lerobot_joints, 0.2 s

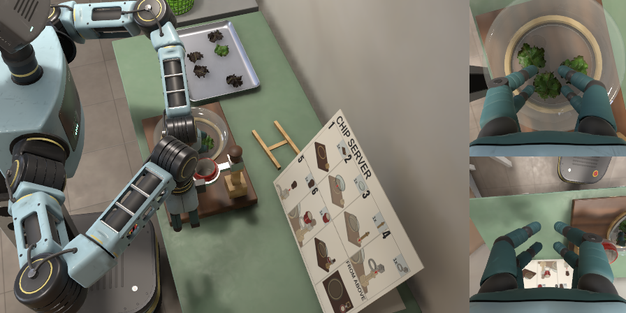R joints 142 77 -122 125 -70 99 130, 362 -300 200, 0 1 -100, -12 99 1, 18, tips 19 -17 131, 19 17 131, -19 17 131, -19 -17 131. L joints 102 -5 -110 87 -79 98 83, 384 0 61, 4 48 -88, 100 -9 0, 29, tips 19 22 130, 19 -23 130, -19 -30 131, -19 30 131. Torso joints 668. Base. Camera 394 -864 1200, 8 58 -81, 99 -13 1
{"right_j1.pos": 141.8, "right_j2.pos": 77.1, "right_j3.pos": -122.1, "right_j4.pos": 125.2, "right_j5.pos": -70.4, "right_j6.pos": 99.0, "right_j7.pos": 129.8, "right_grip.pos": 16, "right_thumb_x.pos": 18.9, "right_thumb_y.pos": -17.4, "right_thumb_z.pos": 130.6, "right_index_x.pos": 18.6, "right_index_y.pos": 17.2, "right_index_z.pos": 131.2, "right_middle_x.pos": -18.6, "right_middle_y.pos": 16.9, "right_middle_z.pos": 130.9, "right_ring_x.pos": -18.6, "right_ring_y.pos": -17.0, "right_ring_z.pos": 130.7, "left_j1.pos": 102.3, "left_j2.pos": -5.5, "left_j3.pos": -110.2, "left_j4.pos": 87.4, "left_j5.pos": -79.3, "left_j6.pos": 98.0, "left_j7.pos": 83.4, "left_grip.pos": 26, "left_thumb_x.pos": 18.6, "left_thumb_y.pos": 22.4, "left_thumb_z.pos": 130.5, "left_index_x.pos": 18.6, "left_index_y.pos": -22.9, "left_index_z.pos": 130.4, "left_middle_x.pos": -18.6, "left_middle_y.pos": -30.2, "left_middle_z.pos": 131.3, "left_ring_x.pos": -18.6, "left_ring_y.pos": 30.4, "left_ring_z.pos": 131.2, "t1.pos": 668.1, "forward.pos": 0.0, "left.pos": 0.0, "turn_left.pos": 0.0}

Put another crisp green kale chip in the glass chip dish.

{"right_j1.pos": 141.8, "right_j2.pos": 77.2, "right_j3.pos": -122.1, "right_j4.pos": 125.3, "right_j5.pos": -70.5, "right_j6.pos": 99.0, "right_j7.pos": 129.8, "right_grip.pos": 16, "right_thumb_x.pos": 18.9, "right_thumb_y.pos": -17.7, "right_thumb_z.pos": 130.5, "right_index_x.pos": 18.6, "right_index_y.pos": 17.1, "right_index_z.pos": 131.2, "right_middle_x.pos": -18.6, "right_middle_y.pos": 16.6, "right_middle_z.pos": 130.6, "right_ring_x.pos": -18.6, "right_ring_y.pos": -16.4, "right_ring_z.pos": 130.8, "left_j1.pos": 102.3, "left_j2.pos": -6.3, "left_j3.pos": -110.5, "left_j4.pos": 86.6, "left_j5.pos": -79.1, "left_j6.pos": 98.8, "left_j7.pos": 83.3, "left_grip.pos": 39, "left_thumb_x.pos": 18.6, "left_thumb_y.pos": 32.4, "left_thumb_z.pos": 131.5, "left_index_x.pos": 18.6, "left_index_y.pos": -32.9, "left_index_z.pos": 131.4, "left_middle_x.pos": -18.6, "left_middle_y.pos": -33.2, "left_middle_z.pos": 131.3, "left_ring_x.pos": -18.6, "left_ring_y.pos": 33.4, "left_ring_z.pos": 131.2, "t1.pos": 668.1, "forward.pos": 0.0, "left.pos": 0.1, "turn_left.pos": 0.0}
